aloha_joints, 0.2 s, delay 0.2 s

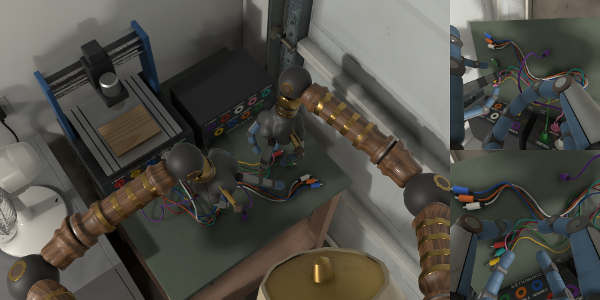R joints 21 67 -72 71 77 -97 -13, 763 -43 938, -17 19 -97, 52 85 8, 61, tips 0 -40 179, 41 0 179, 0 40 179, -40 0 179. L joints 50 67 -82 121 70 -82 52, 641 76 1018, 22 -37 -90, -93 19 -31, 0, tips 0 7 164, 129 0 171, 0 -8 164, -116 0 177. Torso joints 354. Base. Camera 4 114 2301, 50 -2 -87, -9 -100 -3
[0.868, 1.168, -1.437, 2.107, 1.217, -1.433, 0.909, 0.00, 0.000, 0.007, 0.164, 0.129, 0.000, 0.171, 0.000, -0.008, 0.164, -0.116, 0.000, 0.177, 0.375, 1.177, -1.252, 1.244, 1.351, -1.701, -0.232, 0.31, 0.000, -0.040, 0.179, 0.041, 0.000, 0.179, 0.000, 0.040, 0.179, -0.040, 0.000, 0.179, 0.354, 0.000, 0.000, 0.000]

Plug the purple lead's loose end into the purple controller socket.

[0.897, 1.154, -1.400, 2.137, 1.231, -1.411, 0.888, 0.00, 0.000, -0.001, 0.156, 0.129, 0.000, 0.171, 0.000, 0.005, 0.153, -0.115, 0.000, 0.177, 0.375, 1.177, -1.252, 1.243, 1.351, -1.701, -0.232, 0.32, 0.000, -0.040, 0.179, 0.040, 0.000, 0.179, 0.000, 0.041, 0.179, -0.040, 0.000, 0.179, 0.354, 0.000, 0.000, 0.000]
